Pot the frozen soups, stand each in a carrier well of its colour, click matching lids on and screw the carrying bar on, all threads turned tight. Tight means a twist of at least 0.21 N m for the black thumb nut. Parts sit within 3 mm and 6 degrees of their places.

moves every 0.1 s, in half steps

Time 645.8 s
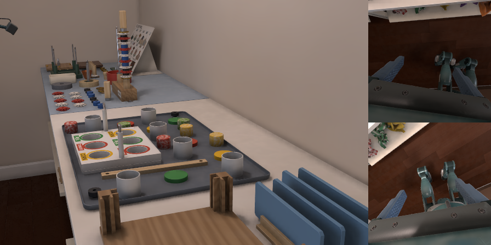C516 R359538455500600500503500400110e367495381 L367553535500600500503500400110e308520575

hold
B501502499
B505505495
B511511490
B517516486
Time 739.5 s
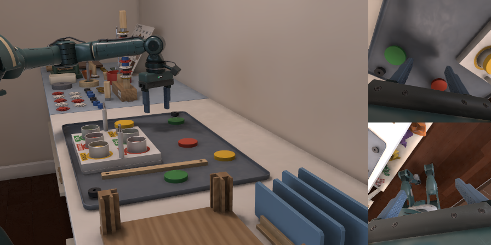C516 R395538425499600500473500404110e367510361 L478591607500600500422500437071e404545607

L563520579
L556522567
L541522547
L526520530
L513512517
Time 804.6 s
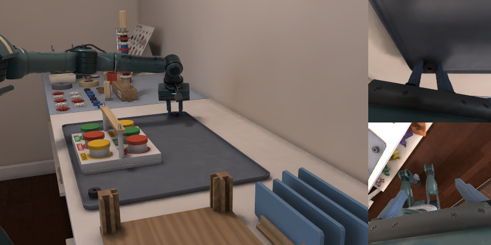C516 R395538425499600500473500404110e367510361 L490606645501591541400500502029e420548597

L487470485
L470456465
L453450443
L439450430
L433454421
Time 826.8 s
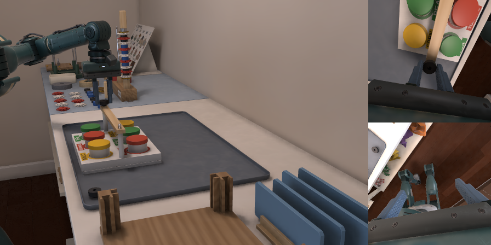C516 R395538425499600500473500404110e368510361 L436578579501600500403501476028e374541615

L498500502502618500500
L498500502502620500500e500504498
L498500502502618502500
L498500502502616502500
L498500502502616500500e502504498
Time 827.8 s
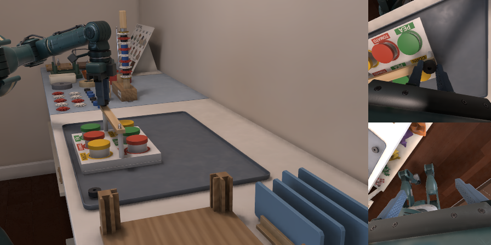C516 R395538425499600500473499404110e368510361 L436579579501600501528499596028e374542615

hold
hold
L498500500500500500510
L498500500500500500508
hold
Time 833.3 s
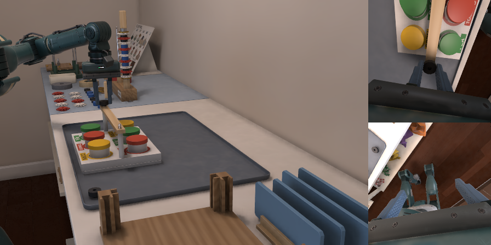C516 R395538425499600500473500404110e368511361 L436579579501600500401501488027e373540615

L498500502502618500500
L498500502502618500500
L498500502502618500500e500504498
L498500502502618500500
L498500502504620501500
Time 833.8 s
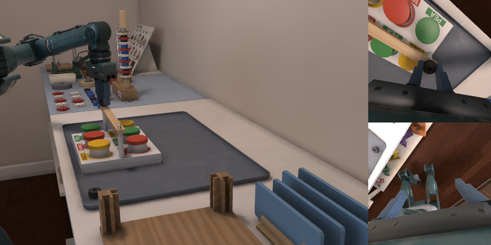C516 R395538425499600500473499404110e368510361 L436579579501600500445500583027e373541615

L500500502504618501500e502504500
L500500502502618500500
L498500502502616500500
L498500502502578500500
hold
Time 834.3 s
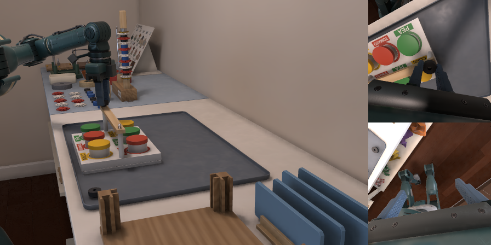C516 R395538425499600500473500404110e368511361 L436579579501600500531500595027e373541615

L498500500502506500500
hold
L498500500502500500510
L498500500502498500509
L500500500
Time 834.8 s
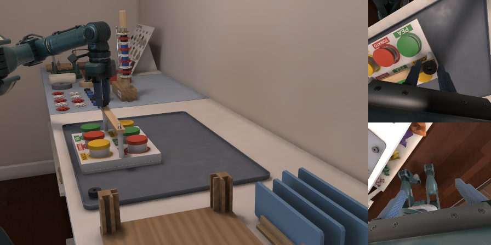C516 R395538425499600500473500404110e368511361 L436579579501600501531499595036e373541615

hold
L502500500502496500500
L500500500500460500500e500504500
L500500500500414500500
L500500502500390498500
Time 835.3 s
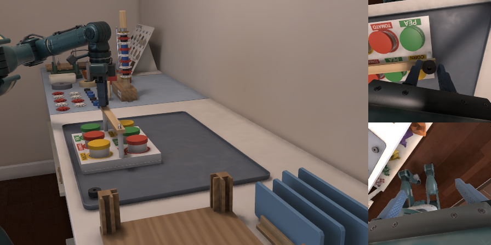C516 R395538425499600500473499404110e368510361 L436579579500600501489499599036e374541615

L500500500500384498500e502502498
L500500500498382498500
L500500500498382500500
L500500500500382500500
L500500500500384500500e500500500
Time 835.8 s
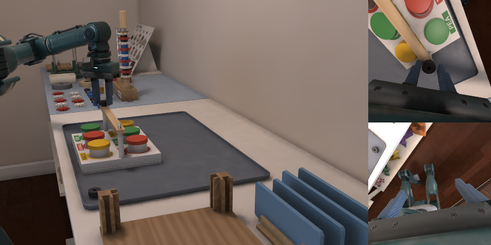C516 R395538425499600500473500404110e368511361 L436579579500600501406500535036e373541615

L500500500500382498500
L500500500500382498500
L500500500500384500500e500502500
L500500500498384500500
L500500500498384498500
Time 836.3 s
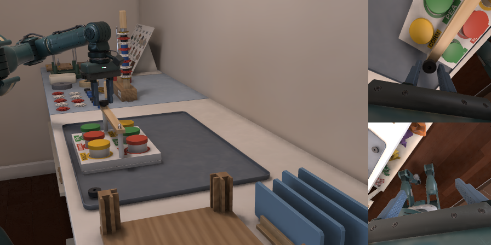C516 R395538425499600500473500404110e368511361 L436579579501600501427501432036e373541615

L500500500500384500500
L500500500500382500500e502502498
L500500500500384500500
L500500500500382498500
L500500500500382498500e498500498
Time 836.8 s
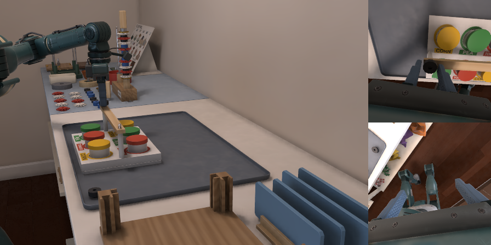C516 R395538425499600500473500404110e368511361 L436579579501600502528501404036e373540615

L500500500500382498500
L500500500498382500500
L500500498498384500500
L500500500500382498500e500500500
L500500500500384498500
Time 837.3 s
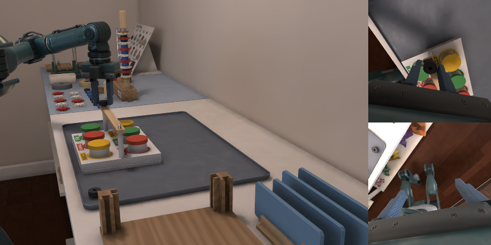C516 R395538425499600500473500404110e368511361 L436579579501600502598500482036e373539615

L500500500500382500500
L500500500498382500500e502500500
L500500500498388498483
L500500500500424498500
L500500500500468500500
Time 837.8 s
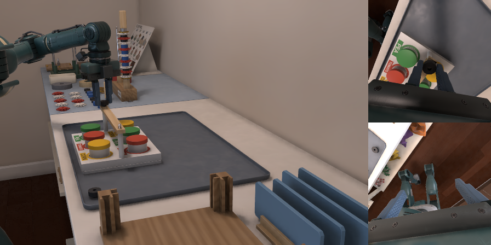C516 R395538425499600500473500404110e368511361 L436579580501600501575499566029e373539615

hold
L498500498500504500500
L498500498500540500500
L498500498500586502500e504504501
L498500498500610502500
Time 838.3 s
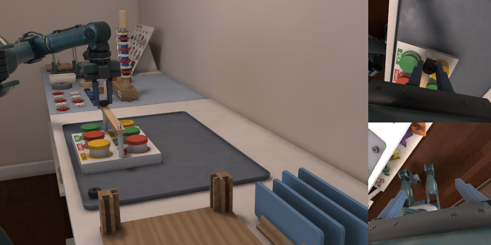C516 R395538425499600500473499404110e368511361 L436579580501600501595499531028e373539615

L498500498500616502500
Re500500498 L498500498500618502500e502506500
L496500499502616502500
L496500499502616502500
L496500499502618502500
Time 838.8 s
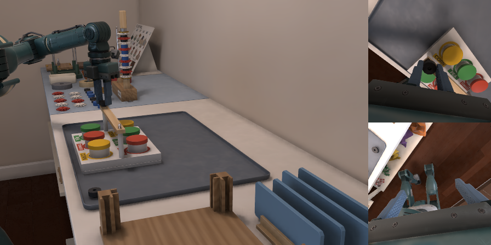C516 R395538425499600500473500404110e368511361 L437579579502600501572500431028e373540615

Re500498500 L496500499501618504500e504506501
L496500499501616504500
L496500499501616504500
L496500501502616502500
L496498501502618502500e502504498
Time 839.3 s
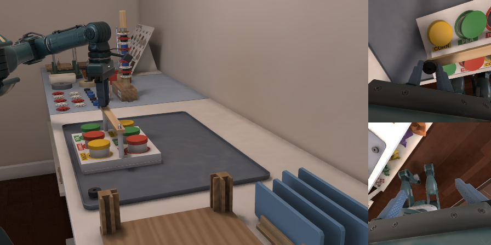C516 R395538425499600500473500404110e368511361 L436579579501600500473501404028e373540615

L496498501504618503500
L500498500502616500500
L500498500502616500500e502502498
L500498500502618500500
L500500498502620500500
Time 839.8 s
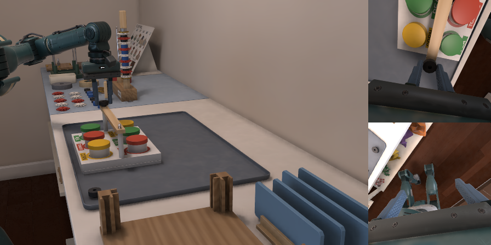C516 R395538425499600500473499404110e368511361 L436579580500600501402501479029e373541615

L498500498500618500500e500506498
L498500498500616500500
L498500498502618500500
L498500498502618500500
L498500500500616502500e500506500
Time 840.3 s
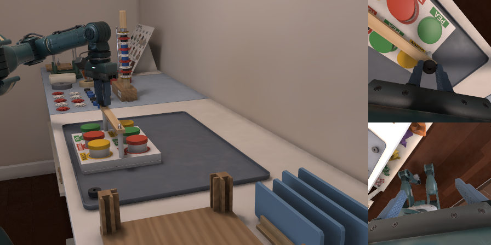C516 R395538425499600500473500404110e368511361 L436579579501600501435500576029e373541615

L500500502500612502500
L498500502502580502500
L498500500502534500500
hold
hold
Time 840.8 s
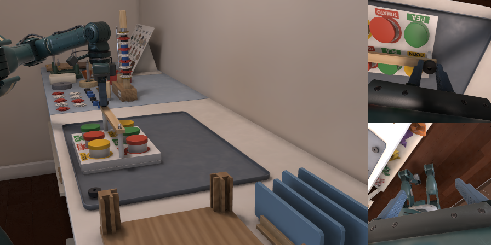C516 R395538425499600500473500404110e368511361 L436579579501600501476499597028e373541615

L500500502500524502500
L498500502500542502500
L498500502500532500500
hold
hold
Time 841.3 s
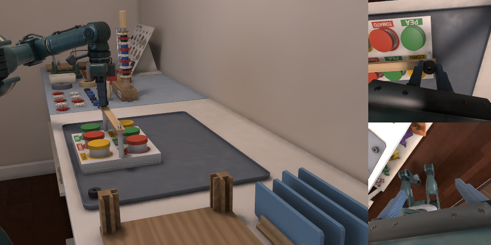C516 R395538425499600500473500404110e368511361 L436579579501600501496499600027e373541615

hold
L500500500502502500511
hold
hold
hold
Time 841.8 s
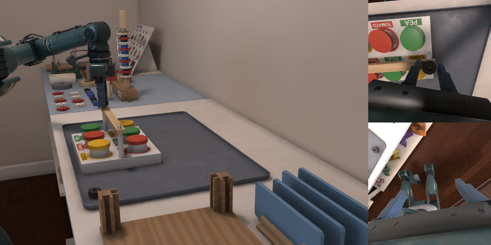C516 R395538425499600500473500404110e368511361 L436579579500600501497499600038e373541615

L500490500
L501472496500498500500
L502456482500486500503
L502446460500468500500
L506454440500454500500
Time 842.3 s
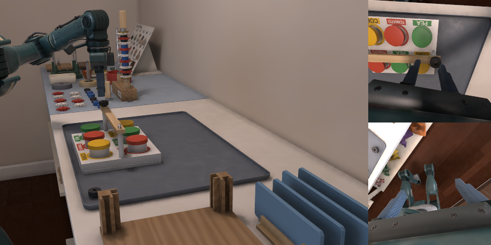C516 R395538425499600500473499404110e368511361 L436569573501600502480498598041e379540615

L507474428500446500500
L508494424498444500500
L507508428498444500500
L506512432500442500500
L506512434500442500500
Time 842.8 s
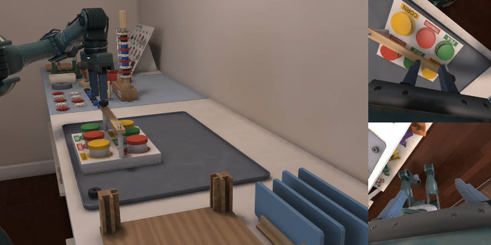C516 R395538425499600500473499404110e368511361 L438569554501600502433499575041e396538611

L507512436498442500500
L506512440498444500500e550490476
L506512442500444500500e551486472
L506512440500442500500
L506512442500442500500
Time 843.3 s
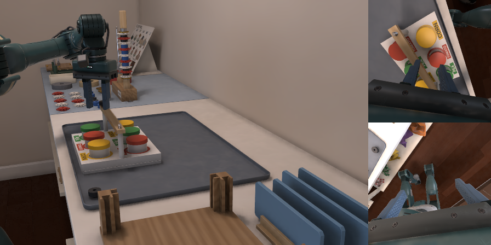C516 R395538425499600500473499404110e368511361 L440572537500600502405500530041e411535604

L506510444500444500500
L504510444500442500500
L504512444498442500500
L505512446498444498500
L505510446500444498500e541488460
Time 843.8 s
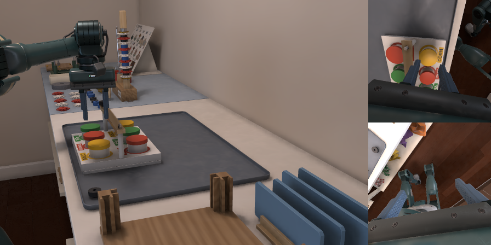C516 R395538425499600500473499404110e368511361 L442575522501600501403501477041e424534594

L506510444500442500500e540484457
L506510444500444500500e538490457
Re496496501 L506510442500444500500
L506510442500444500500
L504512442498444498500
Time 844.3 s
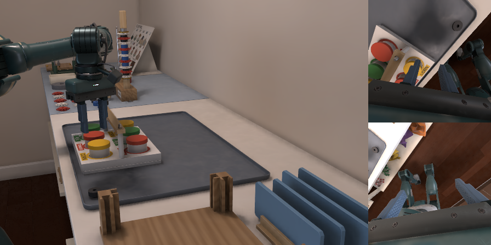C516 R395538425499600500473499404110e367510361 L444578506500600502428501430041e435531580

L504512440498442498500
L507512438500442500500
L505514436500444500500
L506520434500444500500
L506528434498444500500
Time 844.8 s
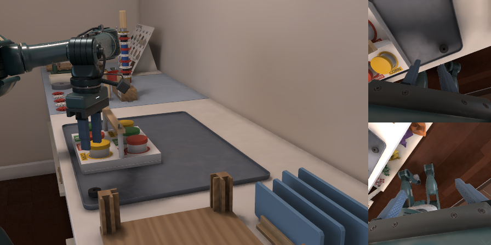C516 R395538425499600500473499404110e367510361 L446582489500600502474502403041e444531564

L505542438498444498500
L505558446500446498500
L504562460500454500500
L502550480498468500500
L501532494498482498500
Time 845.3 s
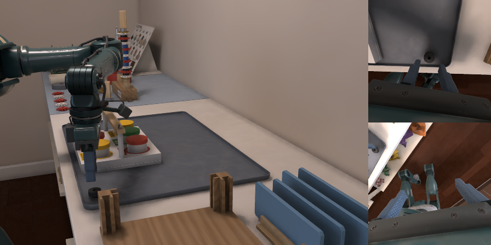C516 R395538425499600500473499404110e367510361 L447596478500600501515501401041e447537551

hold
hold
hold
hold
hold
L502510502500500502500
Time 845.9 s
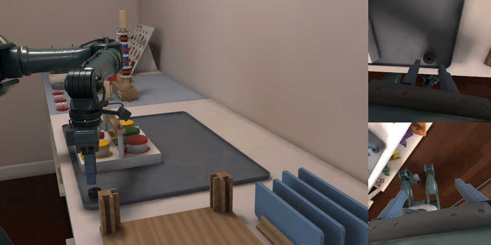C516 R395538425499600500473500404110e367510361 L447597478501600501516501401041e447538551

L505520505e499504504
L505534505
L502540502
L500536502
L500524500
